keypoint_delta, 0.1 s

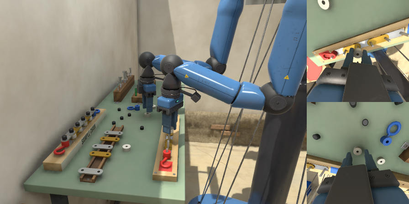R -25 409 978, 0 100 0, -38 1 92, 40. L 60 376 715, 0 100 0, 60 0 80, 27. Base. Camera 452, 0 36 93, 100 -1 0

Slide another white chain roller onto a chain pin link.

R500506499500501500500501500 L499502500483501478516500522 B500500500
